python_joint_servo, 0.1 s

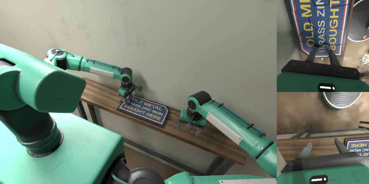R joints 95 67 -98 123 90 -86 50, 474 -318 122, 0 0 -100, -9 100 0, 80. L joints 92 26 -107 93 91 -74 144, 601 92 36, 0 0 -100, -98 21 0, 44. Torso joints 633. Base. Camera -25 -283 780, 67 32 -68, 43 -90 0
right.servo_j([1.664, 1.168, -1.710, 2.142, 1.570, -1.505, 0.877])
right.gripper.move(0.080)
left.servo_j([1.601, 0.461, -1.863, 1.628, 1.581, -1.291, 2.517])
left.gripper.move(0.044)
torso.move(0.633)
base.move(0.000, 0.000, 0.000)

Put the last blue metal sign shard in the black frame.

left.servo_j([1.595, 0.461, -1.867, 1.630, 1.568, -1.282, 2.523])
left.gripper.move(0.037)
